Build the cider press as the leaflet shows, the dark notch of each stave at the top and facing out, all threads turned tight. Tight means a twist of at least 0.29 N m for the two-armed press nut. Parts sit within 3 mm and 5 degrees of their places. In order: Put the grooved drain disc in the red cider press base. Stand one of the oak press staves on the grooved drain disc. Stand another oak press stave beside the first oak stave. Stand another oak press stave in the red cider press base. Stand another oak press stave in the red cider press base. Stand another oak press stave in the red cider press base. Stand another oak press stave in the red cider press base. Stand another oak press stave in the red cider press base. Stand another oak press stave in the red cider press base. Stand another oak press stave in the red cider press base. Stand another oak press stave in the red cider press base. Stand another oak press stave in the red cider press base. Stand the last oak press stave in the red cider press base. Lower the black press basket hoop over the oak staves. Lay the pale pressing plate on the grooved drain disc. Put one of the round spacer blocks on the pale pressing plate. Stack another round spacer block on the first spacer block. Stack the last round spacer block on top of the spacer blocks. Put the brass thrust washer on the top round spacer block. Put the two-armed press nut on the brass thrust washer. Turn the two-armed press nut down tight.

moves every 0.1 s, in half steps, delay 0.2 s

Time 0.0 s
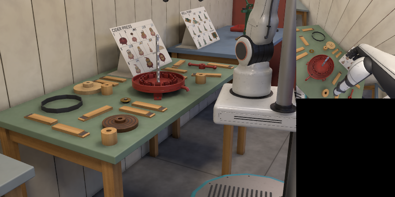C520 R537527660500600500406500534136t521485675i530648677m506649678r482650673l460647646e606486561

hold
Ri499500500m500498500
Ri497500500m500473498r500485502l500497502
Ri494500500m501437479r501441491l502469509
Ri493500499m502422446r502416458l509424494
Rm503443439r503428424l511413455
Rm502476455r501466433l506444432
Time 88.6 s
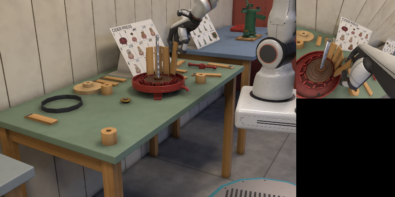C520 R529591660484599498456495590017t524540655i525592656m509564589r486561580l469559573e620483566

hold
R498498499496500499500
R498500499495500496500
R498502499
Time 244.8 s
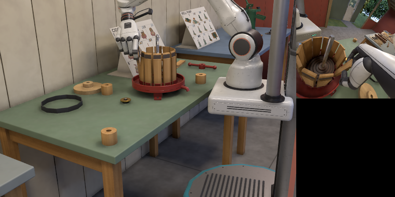C520 R482595650513599496493497400017t524540654i524592656m509564590r485560580l468559573e553500634

R500502500t500498500i500503500
R498500499t500497501i500503500
Rt499494501i499506500m500499506r500499502l501498503
Rt499496500m500498510r500497509l501496505
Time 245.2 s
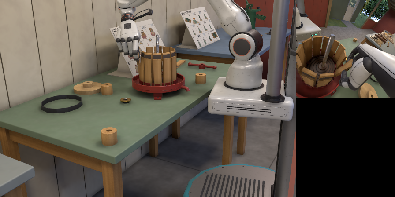C520 R482596650513599496493497400020t524538654i524594657m509564590r485560580l468559573e553501634

Rm500498511l501498508
Rm500500508r500499505l501499504
Rm500500505r500500503l501500502
Rm500500504r500500503l501500502
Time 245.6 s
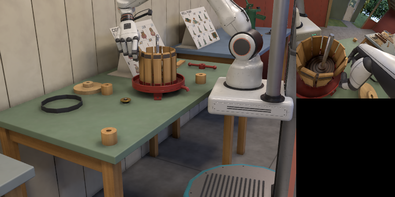C520 R481596650513599496493497400027t523533654i523600657m509562599r486557587l469556578e553501634

hold
Rr500500503l500500502
Rr500500503l500500503
hold
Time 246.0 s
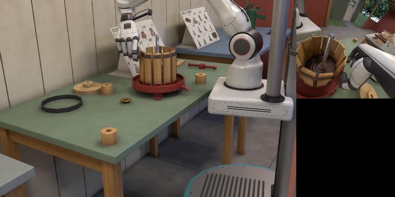C520 R481596650513599496493497400027t523533654i523600657m509562605r486557591l470556581e553501634

Rl501500502
hold
hold
hold
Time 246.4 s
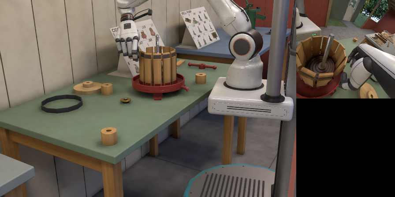C520 R481596650513599496493497400027t523533654i523600657m509562605r486557594l469556584e553501634

R494498500
R485496500
R481490501
R483484501
R483476501
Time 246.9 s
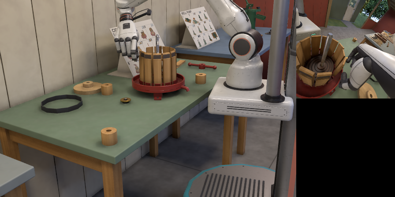C520 R480595650513599496493497400027t523533654i523600657m509562605r486557594l470556584e552502634

R485470502
R487466501
R490466499
R494478500
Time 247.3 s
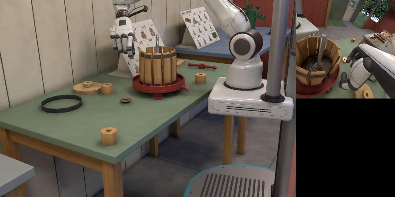C520 R476591650513599496493497400027t523533654i523600657m509562605r486557594l470556584e550503635

hold
hold
hold
Rt501500501i500501500
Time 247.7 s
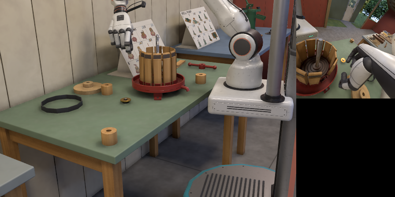C520 R474586650513599496493497400027t523533654i523600657m509562605r486557594l470556584e549503635

Rt518509504i500512504m499500508r500499502
Rt552535500i501548509m498515545r500500524l501497507
Rt568562484i503583495m496576572r495538568l495509540
Rt553582462i513583479m498638542r488611566l483558563
Rt514583448i512554473m499639493r490638525l467606536
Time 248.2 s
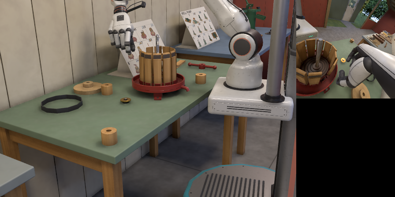C520 R474586650513599496493497400026t544542659i523617663m508561619r486556600l470555586e549503635

Rt488557460i511519486m501584466r494612475l474603500
Rt490526478i504505495m501516489r501537480l492558481
R502498501t492503501i497487513m500493506r501507493l499515490
Rt495479516i487447536m499435529r501472517l502491507
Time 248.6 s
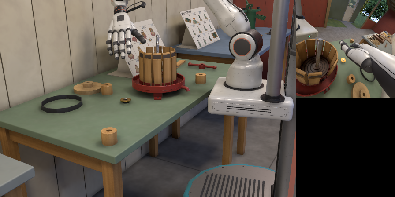C520 R474586650513599496493497400046t591639608i536701641m506712652r475690653l442651640e549503635

Rt482460522i486400540m500375501r505403517l509448519
Rt467442513i493391523m503367450r509366470l523400492
Rt454440495i500420502m503417434r509394435l525404452
R502498499500500500500t466458491r505456433l509443442
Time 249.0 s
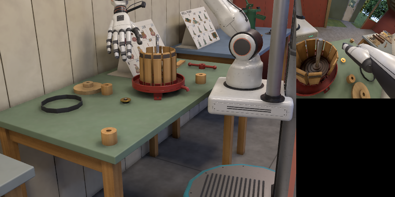C520 R474586650513599496493497400000t578627621i525651676m505645678r477662665l443650640e549503635

Rt480476493i500488497m501496488l506486464
Rt492492496i500494499m501498495r500500489l505500490
R502496501t496496498i500495498m501500493l502501494
R504480507500502500500t497498498i500498499m500501494
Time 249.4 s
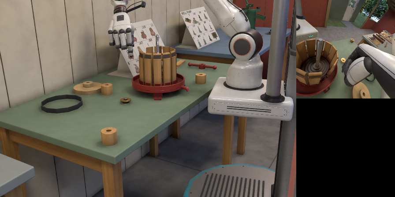C520 R474586650513599496493497400000t536569617i524573678m508562613r486557600l466554594e549503635

R509466519502506501500i500499500
R521468550502514499500
R534482578502522499500
R542500600504528499500
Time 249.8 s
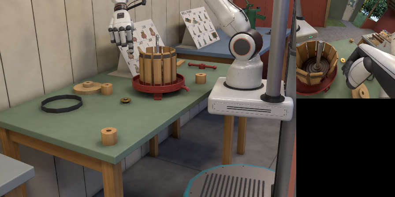C520 R475583652513599497491498400000t530563614i525566676m509562606r485557594l468555585e551503635

R549512606507530498500
R554520607507530498500
R556524610508532500500
R556526608510532501500
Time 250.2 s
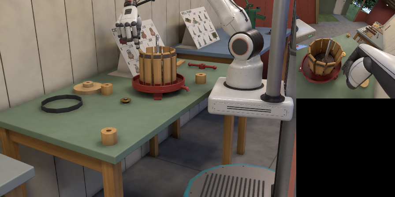C520 R483582672514599497471501404000t530563614i524568677m509562605r485557594l468555585e556502641

R559526607510532501500
R558526602512530503500
R561528605513530504500
R560530601513530504500
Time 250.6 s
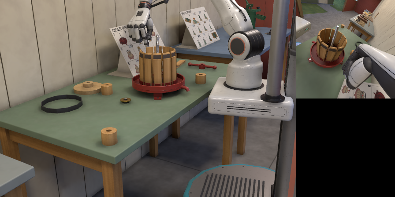C520 R494587693513599498451504413000t530563614i524568677m509562605r485557594l468555585e563503649

R560530601513530504500
R561528599515530504500
R562528601517530505500
R561530599517530505500
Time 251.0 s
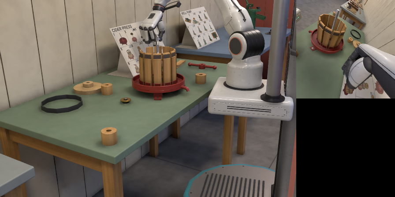C520 R507593715511599501432508427000t530563614i524568677m509562605r485557594l468555585e570505656

R561530599517530505500
R563530597519528506500
R562530595522528504500
R562532595522528504500
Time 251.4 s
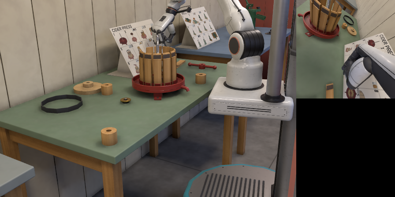C520 R522601741509599509415512449000t530563614i524568677m509562605r485557594l468555585e577507663

R562532595522526504500
R563536597522526504500
R561538597522526502500
R556544587522524502500
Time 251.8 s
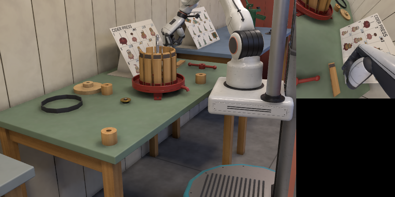C520 R536608762509598520406515469000t530563614i524568677m509562605r485557594l468555585e583511669

R549548577520520502500
R537546559514514502500
R520538533510506501500
R507522512
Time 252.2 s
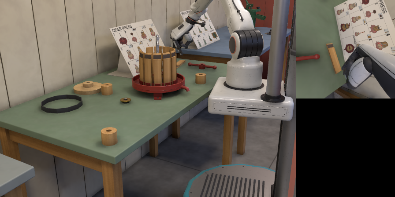C520 R549618782512595530402516489000t530563614i524568677m509562605r485557594l468555585e588517675

R499506502
hold
hold
hold
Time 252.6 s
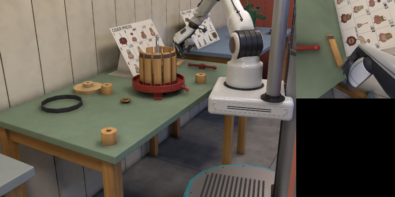C520 R552623787512593534402515492000t530563614i524568677m509562605r485557594l468555585e589520678

hold
R499498498
R499498496
hold
hold
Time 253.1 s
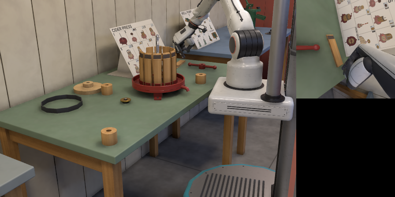C520 R552623787512593534402516492000t530563614i524568677m509562605r485557594l468555585e588520677

hold
R499506502
R499514504
R499516498
R496510491
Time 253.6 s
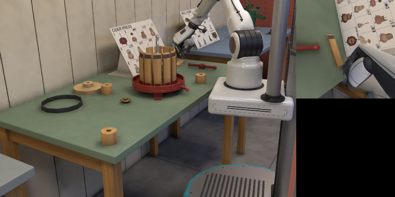C520 R552625788512593534402516492000t530563614i524568677m509562605r485557594l468555585e588520678

R493504481
R492500477
R491498474i500499500
R491498474
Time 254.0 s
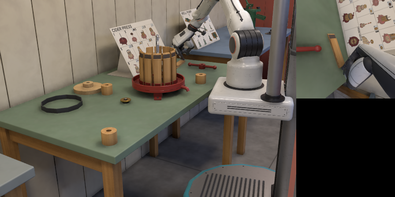C520 R551627785512593534402516492000t530563614i524568677m509562605r485557594l468555585e588520678

R494498484
Ri500501500
hold
hold
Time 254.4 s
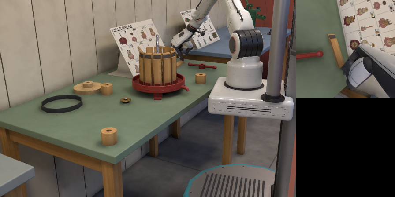C520 R549627782512593534402516492000t530563614i525566676m509562605r485557594l468555585e587517675

R503482503
R504466507
R504454507
R502450501
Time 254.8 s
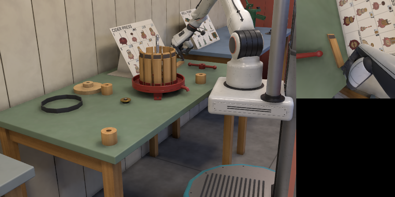C520 R549625782512593534402516492000t530563614i525565676m509562605r485557594l468555585e587517675

R500444500
R501444498
R501442498
R502438499
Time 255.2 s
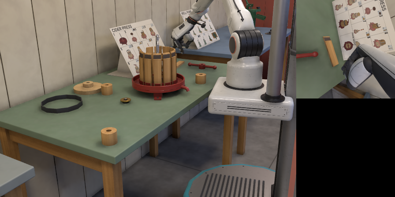C520 R550614783512593534402516492000t530563614i525565676m509562605r485557594l468555585e588514673

R502436501
R500432500
R501432498
R501428498
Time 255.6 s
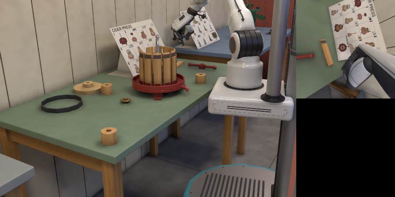C520 R550603783512593535402516492000t530563614i525565676m509562605r485557594l468555585e588511670

R501428498
R501428498
R501438498
R501452498
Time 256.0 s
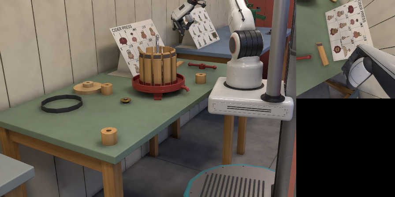C520 R550586783512593534402516492000t530563614i525565676m509562605r485557594l468555585e589509667

R501476498
R500490500
hold
hold
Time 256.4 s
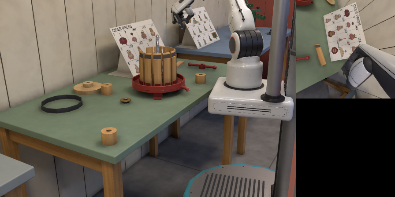C520 R550577783512593534402516492000t530563614i525565676m509562605r485557594l468555585e589508667

hold
Rt500501505i498514504
Rt497490540i496537507
Rt493457562i495564504
Rt493431553i498562499l501501499
Rt495432523i500550493l502501499
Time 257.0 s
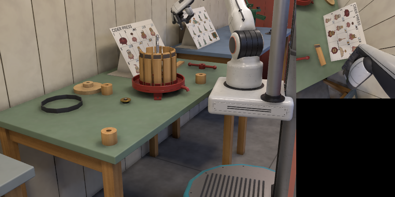C520 R550578783512593534402516492000t530563617i524571678m509562605r485557594l468555585e589508667

Rt499463502
Rt499485498l501500500
Rt499494499
hold
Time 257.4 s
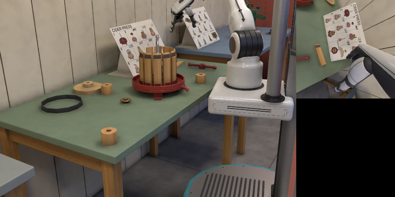C520 R550578783512593534402516492090t522490677i521641679m509562605r485557594l470556584e589508667

Rt500498499
hold
hold
hold
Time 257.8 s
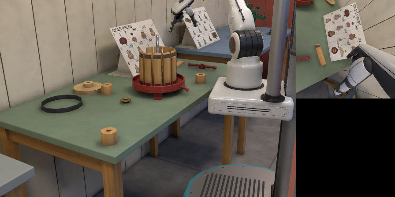C520 R550578783512593534402516492097t521485675i521643678m509562605r485557594l470555585e589508667

Rt500502501i500501500
R501492496t500513502i500495500
R501486496t500518501i500490500
R501480498t500514501i500488500
R499476496498502499500t500510500i500489500
R498478493498502501500t500511500i500488500
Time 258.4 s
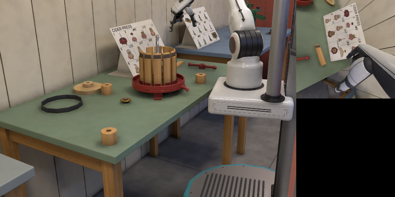C520 R550576783512593534402516492083t521496677i521638678m509562605r485557594l470555585e589508667

R496482491497504503500t500512500i500488500
R497494489494504505500t500511500i500488500
R494504486494506505500t500510500i500488495
R492516483494508505500t500509496i500488489
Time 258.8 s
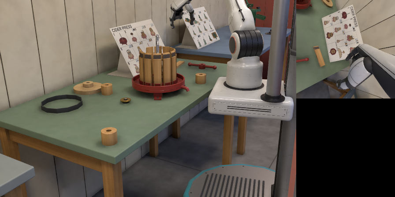C520 R549572782511594533401514494061t521510677i521622678m509562605r485557594l470555585e589508666

R491520481494508507500t500509491i501488481
R492526479491508508500t501510483i501493486
R491532474491510508500t501507485i501497491
R489538474491512508500t501503491i501498496
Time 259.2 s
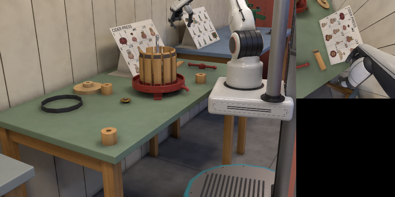C520 R547575779509596528401510498040t521523673i522605667m509562605r485557594l470555585e589506665

R489540472491512508500t501507494i501495498
R491542472492512506500t501503496i500499499
R489542472492512506500t502501497
R489542474491512508500t501498499
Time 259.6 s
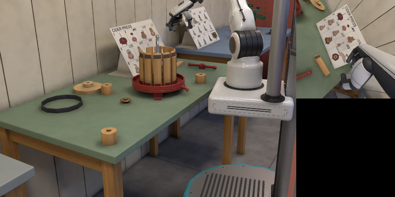C520 R545584773506598520400504506029t523531658i523600657m509562605r485557594l470555585e589504663

R491542474491514508500t500499499
R491542472492514506500
R490544470493514504500
R489542472493514504500
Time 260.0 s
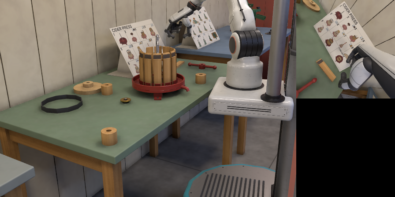C520 R542594768502599514401500516028t524532655i523601657m509562605r485557594l470555585e589503661

R491542474494514505500
R493544475494512505500
R493544475494512505500
R493546475495514503500
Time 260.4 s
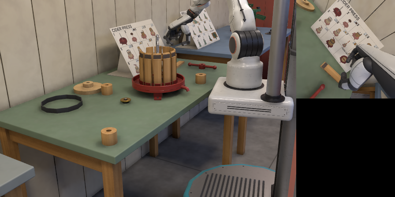C520 R540604762500600508404498527028t524532654i523601657m509562605r485557594l470555585e589501659

R493546475495514503500
R494544477496510501500
R495544482498508501500
R496542486498506501500
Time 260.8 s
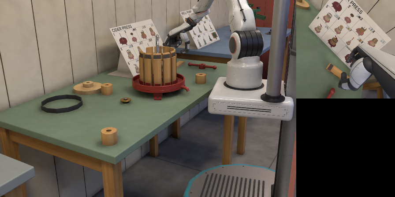C520 R538614757498600503407497536028t524532654i523601657m509562605r485557594l470555585e588501659

R499538489498504499500
R500530494500504500500
R500524494
R501520496
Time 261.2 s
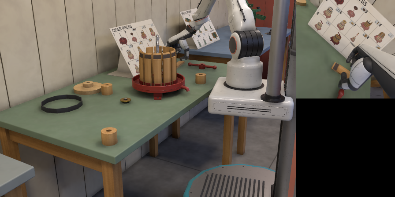C520 R537624754498600501409497541028t524532654i523601657m509562605r485557594l470555585e587503661

R501512498
R501504498
hold
hold
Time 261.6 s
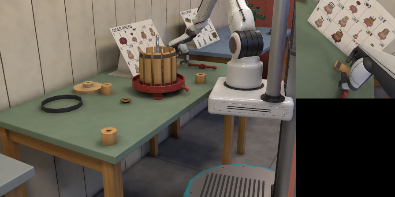C520 R537629754497600501409497542028t524532654i523601657m509562605r485557594l470555585e587504662

R501498498
R501500498
R500508500
R499518502
R500520500
R501516498
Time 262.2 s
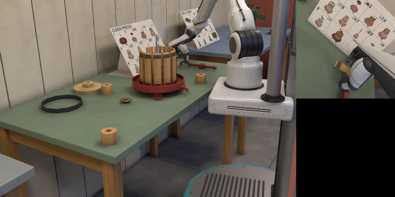C520 R537630754497600501409497542028t524532654i523601657m509562605r485557594l470555585e587505663

R501510498
R501506498
R501504498
hold
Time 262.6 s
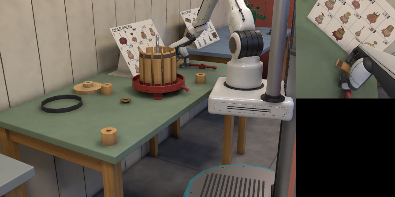C520 R537634754497600501409497542028t524532654i523601656m509562605r485557594l470555585e586507665

R501504498
Rt500505500i500498500
R501506498t501511501i501492501
Rt500514501i501488501
R501504496i501489501
